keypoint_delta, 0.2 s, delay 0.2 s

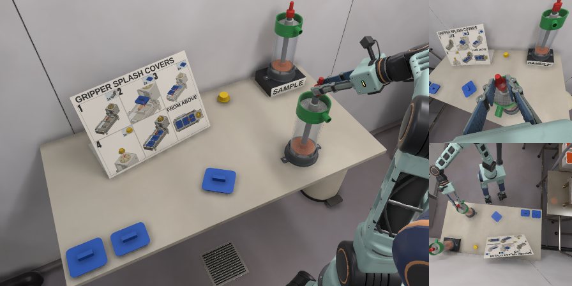R 303 682 806, -60 65 47, 61 0 79, 28. Camera 999, -1 76 65, 100 1 0

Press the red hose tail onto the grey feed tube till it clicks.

R499501500509501511491501488
